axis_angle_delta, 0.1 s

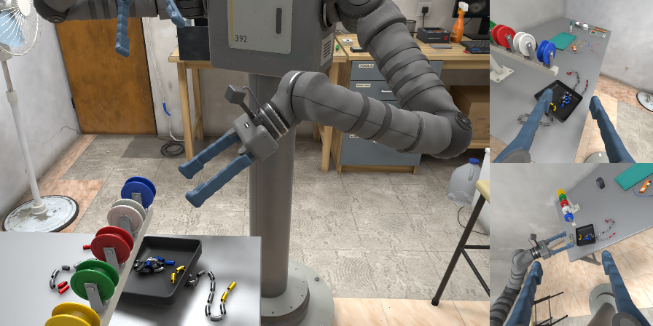R 422 -93 1192, 52 50 -69, 25 -86 -44, 124. L 570 87 979, 55 -61 -56, -74 -67 0, 80. Camera 1062 444 1361, -77 -40 -50, -45 89 -1

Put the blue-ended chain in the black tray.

done
